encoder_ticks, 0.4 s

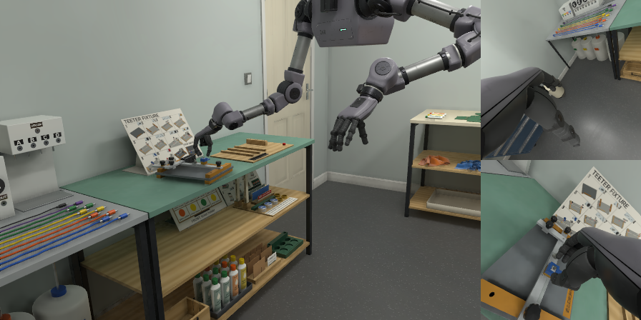R joints 9 6 67 -29 -53 64, 501 -401 109, 2 -2 -100, 63 -77 3, 30, tips 15 24 124, 22 69 125, 5 69 125, -11 41 64, -27 38 59. L joints -47 61 130 7 -43 56, 320 390 278, 0 0 -100, -100 0 0, 96, tips 15 12 123, 26 -105 124, 5 -106 125, -16 -106 122, -40 -102 103. Torso joints 783. Base. Camera 1075 1277 541, -40 -88 -26, -91 42 -4
2146,2116,2810,1716,1441,2779,30,15,24,124,22,69,125,5,69,125,-11,41,64,-27,38,59,1509,2747,3531,2130,1555,2686,96,15,12,123,26,-105,124,5,-106,125,-16,-106,122,-40,-102,103,783,0,0,2048

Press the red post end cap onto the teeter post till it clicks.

2144,2117,2829,1724,1425,2768,30,15,24,124,22,70,125,5,70,125,-12,40,66,-27,38,59,1509,2747,3531,2130,1555,2686,96,15,12,123,26,-105,124,5,-106,125,-16,-106,122,-40,-102,103,783,0,0,2048
